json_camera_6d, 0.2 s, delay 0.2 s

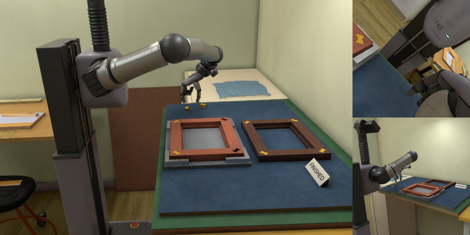R 59 -72 1268, 5 94 35, -100 2 9, 26, tips 12 12 105, 13 66 106, 5 37 62, -8 34 55. Base. Camera 493, -4 -93 -37
{"arm": {"position": [0.059, -0.072, 1.268], "rotation": [-0.076, 0.353, -0.933, -0.996, 0.021, 0.089], "gripper": 0.026, "thumb": [0.012, 0.012, 0.105], "index": [0.013, 0.066, 0.106], "middle": [0.005, 0.037, 0.062], "ring": [-0.008, 0.034, 0.055]}, "base": [0.000, 0.000, 0.000]}

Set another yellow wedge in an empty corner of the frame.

{"arm": {"position": [0.109, -0.085, 1.361], "rotation": [-0.556, 0.331, -0.763, -0.830, -0.175, 0.529], "gripper": 0.026, "thumb": [0.013, 0.013, 0.105], "index": [0.013, 0.066, 0.106], "middle": [0.005, 0.037, 0.062], "ring": [-0.008, 0.034, 0.056]}, "base": [0.000, 0.000, 0.000]}
